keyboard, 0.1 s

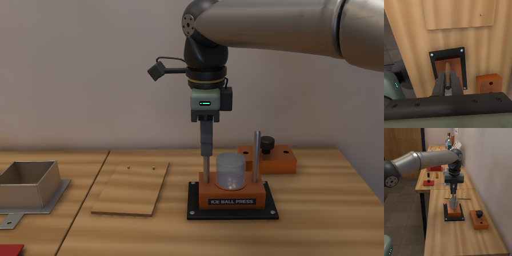R 21 287 559, 0 100 0, 8 0 100, 11. Base. Camera 409, -1 40 91, 100 2 0

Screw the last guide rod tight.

> e12 x11
